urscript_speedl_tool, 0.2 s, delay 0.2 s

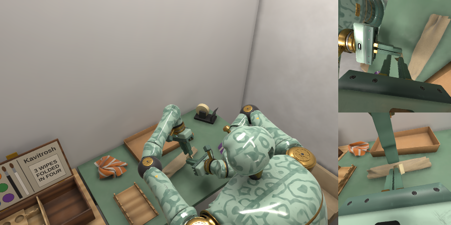R 60 1004 848, -67 44 60, 67 0 74, 2. L 54 956 863, 34 90 -29, -67 44 60, 20. Base. Camera 1087, -2 64 77, 100 4 0

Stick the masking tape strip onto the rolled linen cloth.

speedl(in_tool([0.000, 0.000, 0.000, 0.00, 0.00, 0.00]), a=5) # right
rq_move(254) # right
speedl(in_tool([-0.001, 0.001, 0.027, 0.00, 0.00, 0.00]), a=5) # left
rq_move(209) # left
set_base([0.000, 0.000, 0.00])
